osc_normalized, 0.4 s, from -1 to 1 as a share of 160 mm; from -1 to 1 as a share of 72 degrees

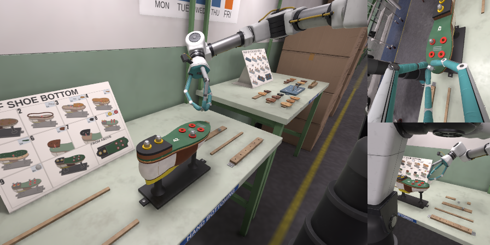R 459 -92 232, -43 63 -64, 50 -42 -75, 10, tips 0 -9 198, 12 5 199, -12 5 199. Base. Camera 242 495 482, 39 -80 -45, -89 -46 5

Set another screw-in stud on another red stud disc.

[0.106, 0.466, -0.055, 0.068, 0.160, -0.062, 1.00, 0.000, 0.000, 0.000, 0.000, 0.000, 0.000, 0.000, 0.000, 0.000, 0.000, 0.000, 0.000]
